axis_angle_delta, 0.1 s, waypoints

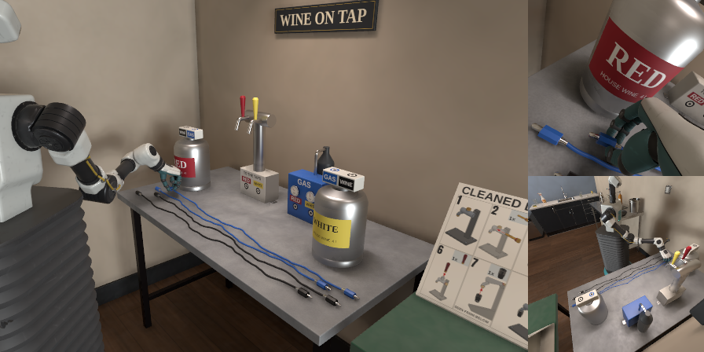R 676 -193 776, 15 5 -99, 76 -64 8, 10, tips 15 35 124, 24 61 126, 6 59 125, -10 40 60, -21 40 54. Base. Camera -824 -833 1363, 94 14 -32, 15 -99 1

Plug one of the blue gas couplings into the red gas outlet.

position: -0.6 -0.5 5.1; rotation: 0.15 0.21 0.97 0.8; gripper: 0.0; thumb: 0.2 1.5 -0.5; index: -0.2 -0.9 -0.3; middle: 0.0 -0.6 -0.2; ring: 0.0 0.1 -0.3; little: 0.0 0.0 -0.2
base: 0.0 0.0 0.0
